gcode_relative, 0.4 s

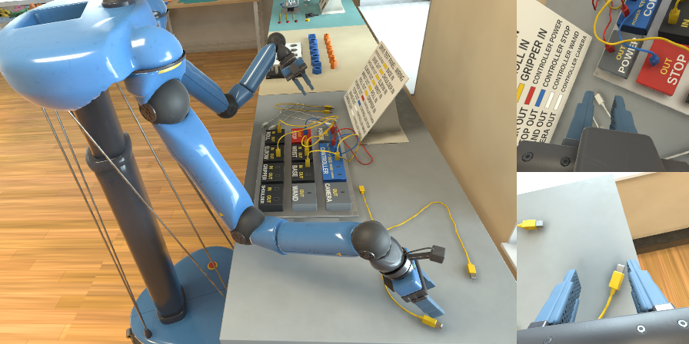R 539 -641 73, 57 -28 -77, -39 -92 4, 60. L 619 260 180, 37 -53 -76, -88 7 -48, 25. Base. Camera 108 -1008 807, 17 78 -60, 96 -27 -9

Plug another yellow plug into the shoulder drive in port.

T1 G91 G1 X-3.8 Y8.5 Z14.4 A-11.7 B15.4 C16.7 S59.8
